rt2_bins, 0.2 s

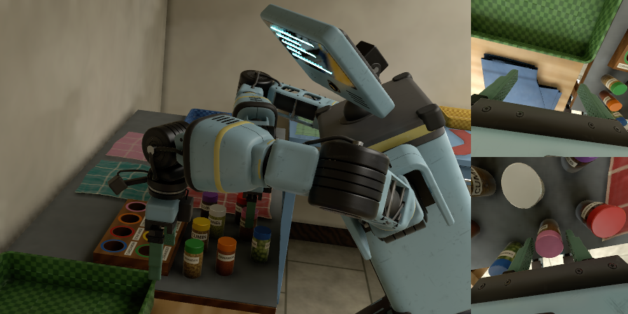R 348 -61 61, -1 0 -100, 1 -100 0, 58. L 486 379 182, 0 0 -100, 0 -100 0, 110. Base. Camera 329 1273 720, 5 -93 -35, -99 -9 11

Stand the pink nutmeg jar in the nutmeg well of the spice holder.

0 128 128 128 128 128 128 127 128 128 128 128 128 128 0 128 128 128
